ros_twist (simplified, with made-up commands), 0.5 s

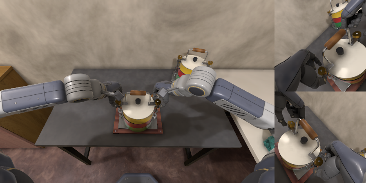R 435 -94 958, -9 11 -99, 91 42 -4, 20, tips 15 22 124, 15 70 125, 6 44 74, -10 40 66, -21 40 59. L 439 87 958, 0 -12 -99, -95 31 -3, 20, tips 15 -23 124, 15 -71 125, 6 -44 74, -9 -40 66, -22 -39 60. Base. Head 0 50. Camera 111 0 1416, 64 0 -77, 0 -100 0

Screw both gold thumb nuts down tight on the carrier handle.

right_twist: {linear: {x: 0.004, y: -0.002, z: -0.002}, angular: {x: 0.68, y: 0.48, z: 0.33}}
right_gripper: {position: 0.019}
right_thumb: {thumb_x: 0.000, thumb_y: -0.001, thumb_z: 0.001}
right_index: {index_x: 0.000, index_y: 0.002, index_z: 0.001}
right_middle: {middle_x: 0.000, middle_y: 0.000, middle_z: -0.001}
right_ring: {ring_x: 0.000, ring_y: -0.001, ring_z: 0.002}
right_little: {little_x: 0.000, little_y: 0.000, little_z: 0.000}
left_twist: {linear: {x: -0.001, y: 0.002, z: -0.001}, angular: {x: -0.73, y: 0.02, z: 0.44}}
left_gripper: {position: 0.020}
left_thumb: {thumb_x: 0.000, thumb_y: 0.002, thumb_z: 0.000}
left_index: {index_x: 0.000, index_y: -0.001, index_z: 0.002}
left_middle: {middle_x: 0.000, middle_y: 0.000, middle_z: 0.000}
left_ring: {ring_x: 0.000, ring_y: 0.000, ring_z: 0.000}
left_little: {little_x: 0.000, little_y: 0.000, little_z: 0.000}
cmd_vel: {linear: {x: 0.000, y: 0.000}, angular: {z: 0.000}}
head: {pan: 0.00, tilt: 0.00}
